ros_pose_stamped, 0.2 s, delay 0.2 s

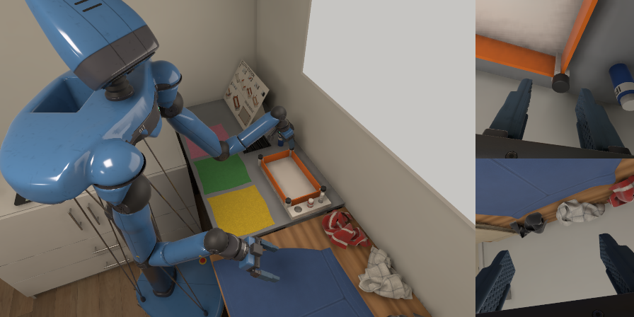R 485 -240 204, 82 0 -57, 0 100 0, 94. L 576 460 126, 29 17 -94, -52 85 0, 50. Base. Camera 434 -691 1133, -8 71 -70, 100 7 -4
right_pose: {position: {x: 0.4853, y: -0.2396, z: 0.2044}, orientation: {x: -0.001, y: 0.887, z: 0.000, w: 0.462}}
right_gripper: {position: 0.0940}
left_pose: {position: {x: 0.5757, y: 0.4601, z: 0.1256}, orientation: {x: -0.266, y: 0.948, z: 0.045, w: 0.168}}
left_gripper: {position: 0.0496}
base: {forward: 0.0000, left: 0.0000, turn_left: 0.000}

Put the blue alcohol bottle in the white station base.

right_pose: {position: {x: 0.4854, y: -0.2396, z: 0.2044}, orientation: {x: -0.001, y: 0.887, z: -0.001, w: 0.461}}
left_pose: {position: {x: 0.5526, y: 0.5456, z: 0.1259}, orientation: {x: -0.285, y: 0.943, z: 0.050, w: 0.167}}
base: {forward: 0.0001, left: 0.0000, turn_left: 0.000}
